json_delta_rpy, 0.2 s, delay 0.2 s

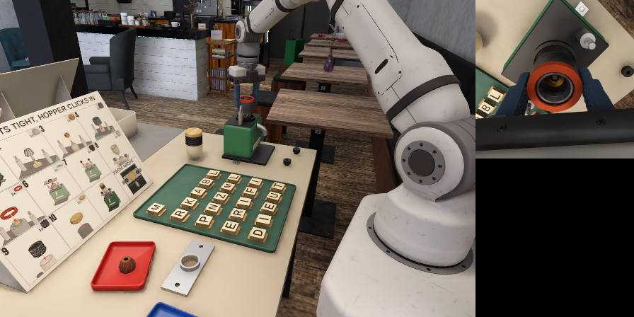R 623 -347 188, 1 0 -100, -52 -85 0, 56. Base. Camera 107 525 500, 47 -75 -46, -84 -54 2

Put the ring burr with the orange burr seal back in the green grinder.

{"arm": {"position": {"x": -0.2, "y": 0.3, "z": -3.7}, "grip": 0.41}}
